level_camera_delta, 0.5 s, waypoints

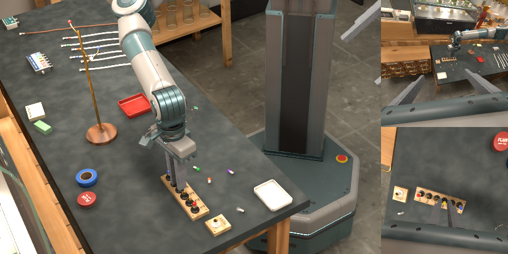R -112 1054 1055, 0 100 0, -62 0 79, 18. L 324 692 1038, -73 68 -9, -35 -26 90, 128. Camera 1898, -5 64 77, 100 8 0

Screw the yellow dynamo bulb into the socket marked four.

R500500500500500500494 L500500500500500500500
